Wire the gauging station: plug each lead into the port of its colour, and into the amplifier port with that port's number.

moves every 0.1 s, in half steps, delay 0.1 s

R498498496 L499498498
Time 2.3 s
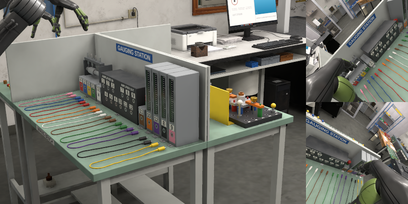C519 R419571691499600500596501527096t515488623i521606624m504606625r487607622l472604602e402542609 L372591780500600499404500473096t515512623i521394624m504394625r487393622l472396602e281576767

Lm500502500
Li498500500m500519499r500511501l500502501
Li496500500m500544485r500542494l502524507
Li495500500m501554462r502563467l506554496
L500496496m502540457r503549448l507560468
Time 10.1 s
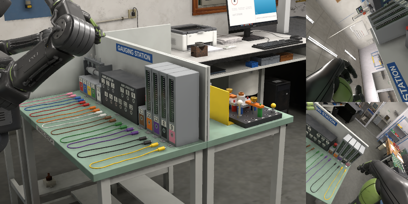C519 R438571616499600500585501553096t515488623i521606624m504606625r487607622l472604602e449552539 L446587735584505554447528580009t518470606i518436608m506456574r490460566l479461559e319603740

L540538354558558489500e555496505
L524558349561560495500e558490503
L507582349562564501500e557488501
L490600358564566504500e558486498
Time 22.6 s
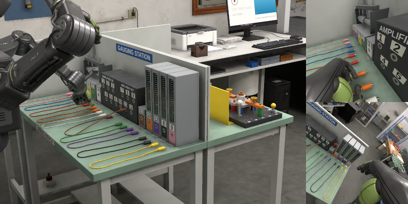C519 R438571616499600500585501553096t515488623i521606624m504606625r487607622l472604602e449552539 L421673758541588524552499414006t517469606i518438608m506457574r490460566l478461559e351593739

L479502516
L493498504
hold
hold
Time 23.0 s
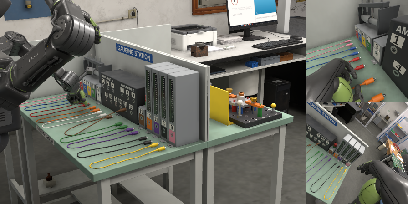C519 R438571616499600500585501553096t515488623i521606624m504606625r487607622l472604602e449552539 L416674763541588523551499414006t517469606i518438608m506457574r490460566l478461559e345594740

hold
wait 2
L502496499
hold
hold
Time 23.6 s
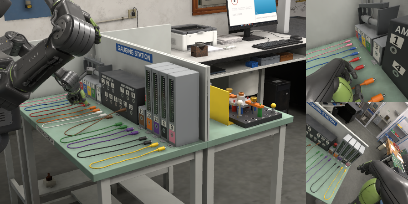C519 R438571616499600500585501553096t515488623i521606624m504606625r487607622l472604602e449552539 L416674763540588524551500414006t517469606i518438608m506457574r490460566l478461559e345594740

hold
L515508510
L530518522502500499500
L529524521
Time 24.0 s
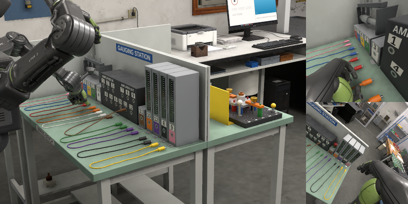C519 R438571616499600500585501553096t515488623i521606624m504606625r487607622l472604602e449552539 L418675765541588524551500414006t517469606i518438608m506457574r490460566l478461559e347594740

L518522513
L509524504
L503522501
L499514498
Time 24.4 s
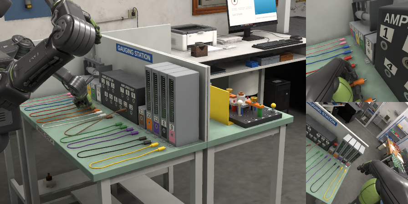C519 R439571616499600500585501553096t515488623i521606624m504606625r487607622l472604602e449552539 L422681767541588524551500414006t517469606i518438608m506457574r490460566l478461559e352598739

hold
hold
Lt500501501
Lt500496501i500505500
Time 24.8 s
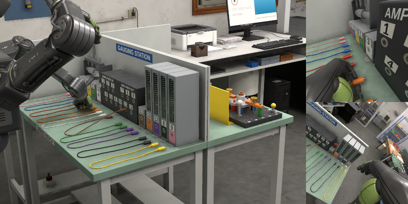C519 R438571615499600500585501553096t515488623i521606624m504606625r487607622l472604602e449552539 L422682767541588524551500414006t517468606i518438608m506457574r490460566l478461559e353599738

hold
Li500505500
L497500499t500499499i501502498
Lt500494497i501507496m500500498r500500498l501499498
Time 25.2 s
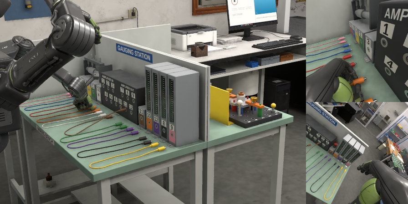C519 R439571615499600500585501553096t515488623i521606624m504606625r487607622l472604602e449552539 L422682767541588524551500414003t518466606i518441609m507457574r490460566l478461559e353599738

Lt501489494i502511493m500500497r500500497
Lt501490495m500500497l501500497
Lt501489495m500500497r500500497l501500498
Lt500493497i501507497m500500497r500500497l501500498
L497490499t500497498i501504498m500500497r500500497l500500498
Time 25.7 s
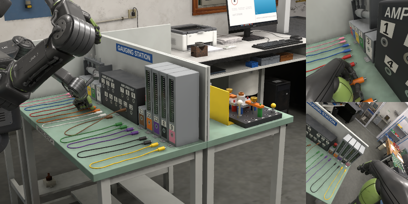C519 R439571616499600500585501553096t515488623i521606624m504606625r487607622l472604602e449552539 L422682767541588524551500414001t518465605i518442607m507457571r490460563l479461556e353599738

L496478497m500500497r500500497l500500498
L496460493500500500500m500500497l500500498
L495446482m500500497r500499497l500499498
L496440459
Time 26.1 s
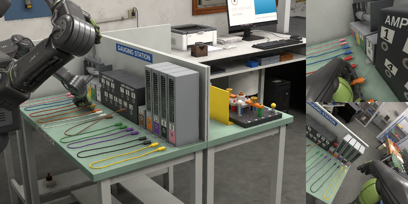C519 R438571616499600500585501553096t515488623i521606624m504606625r487607622l472604602e449552539 L422678767541588524551500414002t518465605i519441607m507457567r490460559l479460554e351597739

L504442435499498503500t500497499m500499498l500499498
L516450419t500496498m500499498r500499499
L528460412t501495498i501506497l500499499e543478486
L538476409t501493497i501507496m500499499r500499499e566488478
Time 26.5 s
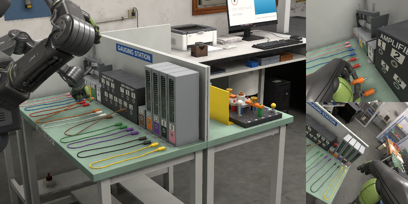C519 R438571616499600500585501553096t515488623i521606624m504606625r487607622l472604602e449552539 L423666755539589524551500414002t518465605i519441607m507456564r490459557l478459551e352591739

L547490414498498501500t501492496i501509495r500499499e573496472
L561500424498498501500t500493497i501507496e581508466
L566512437t500497499i501504498r499499499e579520462
L571520467e573518459
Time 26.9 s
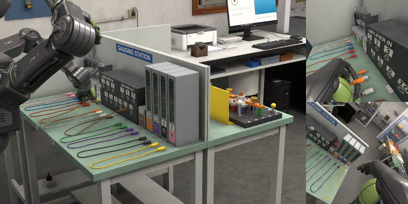C519 R439571615499600500585501553096t515488623i521606624m504606625r487607622l472604602e449553539 L433664736538589524552500415002t518465605i518442607m507455563r490458556l478458551e367591733

L568536495498500501500t501496498e560532463
L555532514e542534473
L540520519500500500500t501494497i501506497e527518479
L518516513t501493497i501507496
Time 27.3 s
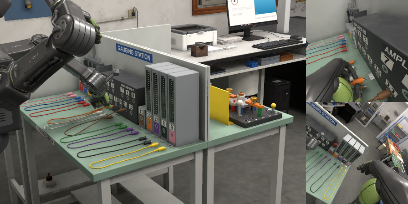C519 R439570615499600500584501553096t515488623i521606624m504606625r487607622l472604602e449552539 L447670733537590523553500415002t518465605i519441607m507455563r489457556l478458551e379596725

Lt501495498i501506497
Lt501496498i501505497
Li501504498
Lt500497499
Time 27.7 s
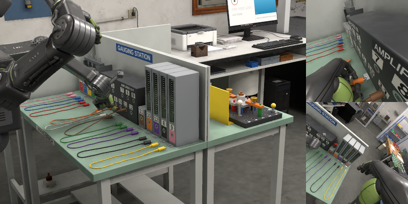C519 R439571615499600500585501553096t515488623i521606624m504606625r487607622l472604602e449552539 L450672735537590523553500415002t518465605i519442607m507455563r489457556l478458551e381597724

L498498501
hold
L496498502t501495498i501506498
hold
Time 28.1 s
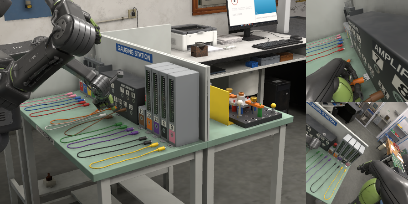C519 R439571615499600500585501553096t515488623i521606624m504606625r487607622l472604602e449552539 L450672735537590523553500415003t518466605i519441607m507455563r489457556l478458551e381597724

L498498501
hold
hold
L507500505501494497500
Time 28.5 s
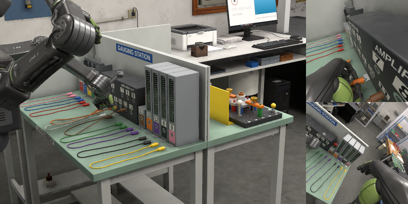C519 R439571615499600500585501553096t515488623i521606624m504606625r487607622l472604602e449552539 L450672735537590523553500415002t518466605i519442608m507455563r489457556l478458551e381597724

L513500511503488496500
L513500511503490496500
L512498510502494499500
L511496508
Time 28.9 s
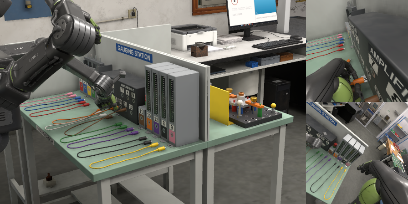C519 R439571615499600500585501553096t515488623i521606624m504606625r487607622l472604602e449552539 L452673737537589526557500418002t518466605i519442608m507455563r489457556l478458551e384599722

L507496505
Lt501493497i501507496
L504498503t502492497i501508495
Lt502491496i501510494
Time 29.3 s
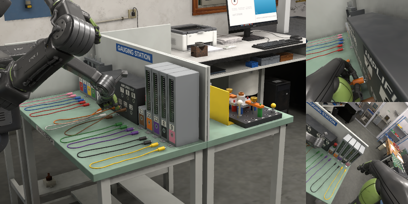C519 R438571615499600500584501553096t515488623i521606624m504606625r487607622l472604602e449552539 L454673738537589527558501419002t517465605i519442608m507455563r489457556l478458551e385599721

Lt503490495
Lt503486493i503513492
L505498502t504482490i504517489
L511496503
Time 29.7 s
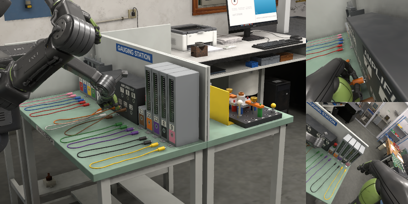C519 R439571615499600500585501553096t515488623i521606624m504606625r487607622l472604602e449552539 L454673738537589527558500419002t517465605i518442607m507455563r489457556l478458551e385599721

L512496505t504482490i504518489
L514496504t504482490
L514496506
L518496508
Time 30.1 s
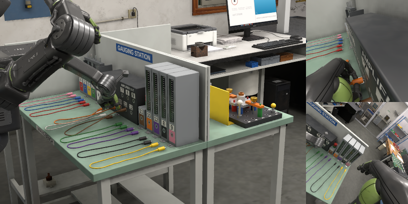C519 R438571615499600500584501553096t515488623i521606624m504606625r487607622l472604602e449552539 L455673739536589527559501419001t516464605i518442607m507455563r489457556l478458551e386600720

L518498508
L515496508
L515496508
hold
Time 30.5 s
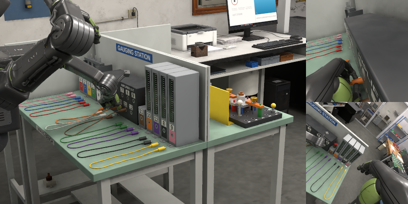C519 R438571615499600500584501553096t515488623i521606624m504606625r487607622l472604602e449552539 L456673739536589527559500419001t515464605i518442608m507455563r489457556l478458551e386600719

hold
L506498503t503491496i502510495
L498498501500500500500t501500500i500501500
Lt500502500i500498500
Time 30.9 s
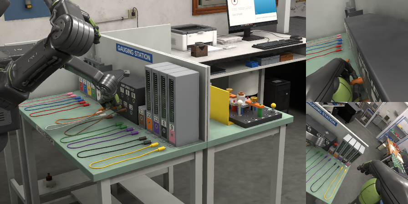C519 R438571615499600500585501553096t515488623i521606624m504606625r487607622l472604602e449552539 L456673739537589527559500419001t515464605i518442608m507455563r489457556l478458551e386600719

L499498498t500504501i500497500
L486486491500500500500t500503501
L470472487
L446468501t500502500
